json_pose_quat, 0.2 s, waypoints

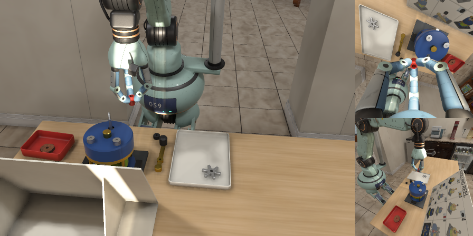R 532 70 240, 0 0 -100, -5 -100 0, 10, tips 0 -14 146, 12 6 146, -10 6 146. Base. Camera 1197 334 661, -80 -18 -57, -22 98 0
{"arm": {"position": [0.532, 0.070, 0.240], "rotation": [0.001, 1.000, -0.026, 0.001], "gripper": 0.010, "thumb": [0.000, -0.014, 0.146], "index": [0.012, 0.006, 0.146], "middle": [-0.010, 0.006, 0.146]}, "base": [0.000, 0.000, 0.000]}

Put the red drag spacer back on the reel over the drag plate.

{"arm": {"position": [0.533, 0.019, 0.230], "rotation": [0.006, 0.988, -0.152, 0.001], "gripper": 0.000, "thumb": [0.000, -0.006, 0.142], "index": [0.002, 0.001, 0.140], "middle": [-0.001, 0.000, 0.141]}, "base": [-0.001, 0.000, 0.000]}
